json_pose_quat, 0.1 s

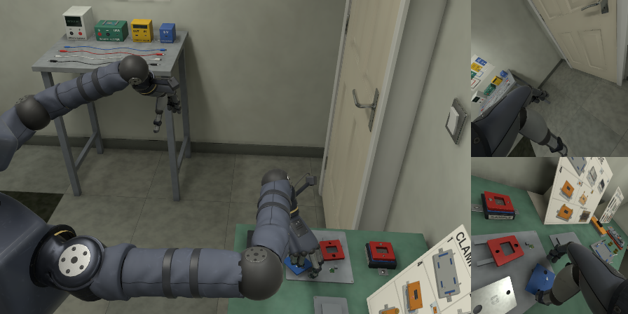R 431 -567 33, 3 1 -100, -52 -85 -3, 68, tips 15 4 124, 24 87 125, 7 87 125, -10 41 61, -22 41 56. L 604 -89 242, 0 0 -100, -100 0 0, 96, tips 15 12 123, 21 -106 124, 4 -106 125, -13 -107 122, -28 -104 102. Base. Camera -346 -717 916, 74 32 -59, 40 -92 0
{"right": {"position": [0.431, -0.567, 0.033], "rotation": [0.010, -0.962, 0.273, -0.013], "gripper": 0.068, "thumb": [0.015, 0.004, 0.124], "index": [0.024, 0.087, 0.125], "middle": [0.007, 0.087, 0.125], "ring": [-0.010, 0.041, 0.061], "little": [-0.022, 0.041, 0.056]}, "left": {"position": [0.604, -0.089, 0.242], "rotation": [0.001, 0.707, -0.708, -0.001], "gripper": 0.096, "thumb": [0.015, 0.012, 0.123], "index": [0.021, -0.106, 0.124], "middle": [0.004, -0.106, 0.125], "ring": [-0.013, -0.107, 0.122], "little": [-0.028, -0.104, 0.102]}, "base": [0.000, 0.000, 0.000]}

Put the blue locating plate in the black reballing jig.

{"right": {"position": [0.434, -0.563, 0.037], "rotation": [0.009, -0.962, 0.272, -0.013], "gripper": 0.066, "thumb": [0.015, 0.006, 0.125], "ring": [-0.010, 0.041, 0.063], "little": [-0.021, 0.038, 0.059]}}
